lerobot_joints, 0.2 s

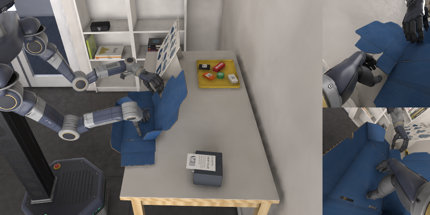R joints -15 38 23 71 23 -96 -86, 552 -90 816, 15 -1 -99, 13 99 1, 84, tips 15 -4 124, 19 96 125, 4 95 125, -13 97 122, -28 97 106. L joints 8 34 10 58 67 -66 -82, 649 145 839, 41 -45 -79, -53 59 -61, 26, tips 15 -27 124, 21 -68 126, 4 -68 125, -12 -68 122, -27 -70 109. Torso joints 548. Base. Camera 600 -1073 1768, 4 76 -65, 99 -10 -5
{"right_j1.pos": -14.9, "right_j2.pos": 37.6, "right_j3.pos": 23.1, "right_j4.pos": 71.4, "right_j5.pos": 23.5, "right_j6.pos": -96.1, "right_j7.pos": -85.6, "right_grip.pos": 87, "right_thumb_x.pos": 15.2, "right_thumb_y.pos": -3.8, "right_thumb_z.pos": 124.4, "right_index_x.pos": 19.3, "right_index_y.pos": 95.5, "right_index_z.pos": 125.0, "right_middle_x.pos": 3.9, "right_middle_y.pos": 94.7, "right_middle_z.pos": 125.4, "right_ring_x.pos": -12.7, "right_ring_y.pos": 96.7, "right_ring_z.pos": 121.8, "right_little_x.pos": -28.0, "right_little_y.pos": 96.7, "right_little_z.pos": 106.3, "left_j1.pos": 8.3, "left_j2.pos": 33.5, "left_j3.pos": 9.7, "left_j4.pos": 58.0, "left_j5.pos": 67.4, "left_j6.pos": -65.7, "left_j7.pos": -81.8, "left_grip.pos": 28, "left_thumb_x.pos": 14.6, "left_thumb_y.pos": -26.6, "left_thumb_z.pos": 124.3, "left_index_x.pos": 20.9, "left_index_y.pos": -68.4, "left_index_z.pos": 125.6, "left_middle_x.pos": 3.8, "left_middle_y.pos": -67.6, "left_middle_z.pos": 125.4, "left_ring_x.pos": -12.4, "left_ring_y.pos": -68.2, "left_ring_z.pos": 121.7, "left_little_x.pos": -27.3, "left_little_y.pos": -69.9, "left_little_z.pos": 109.1, "t1.pos": 547.9, "forward.pos": 0.0, "left.pos": 0.0, "turn_left.pos": 0.0}

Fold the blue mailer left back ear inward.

{"right_j1.pos": -14.6, "right_j2.pos": 37.0, "right_j3.pos": 23.3, "right_j4.pos": 69.4, "right_j5.pos": 23.6, "right_j6.pos": -94.9, "right_j7.pos": -87.0, "right_grip.pos": 72, "right_thumb_x.pos": 15.1, "right_thumb_y.pos": 0.3, "right_thumb_z.pos": 125.4, "right_index_x.pos": 21.3, "right_index_y.pos": 94.5, "right_index_z.pos": 126.0, "right_middle_x.pos": 3.9, "right_middle_y.pos": 94.9, "right_middle_z.pos": 125.4, "right_ring_x.pos": -12.5, "right_ring_y.pos": 96.4, "right_ring_z.pos": 121.9, "right_little_x.pos": -27.6, "right_little_y.pos": 96.7, "right_little_z.pos": 106.3, "left_j1.pos": 7.1, "left_j2.pos": 27.9, "left_j3.pos": 9.3, "left_j4.pos": 67.4, "left_j5.pos": 66.5, "left_j6.pos": -66.5, "left_j7.pos": -77.4, "left_grip.pos": 27, "left_thumb_x.pos": 14.7, "left_thumb_y.pos": -26.3, "left_thumb_z.pos": 124.4, "left_index_x.pos": 21.2, "left_index_y.pos": -67.1, "left_index_z.pos": 125.5, "left_middle_x.pos": 3.8, "left_middle_y.pos": -67.8, "left_middle_z.pos": 125.5, "left_ring_x.pos": -12.4, "left_ring_y.pos": -68.2, "left_ring_z.pos": 121.7, "left_little_x.pos": -27.3, "left_little_y.pos": -69.8, "left_little_z.pos": 109.1, "t1.pos": 546.8, "forward.pos": -0.1, "left.pos": 0.0, "turn_left.pos": 0.0}
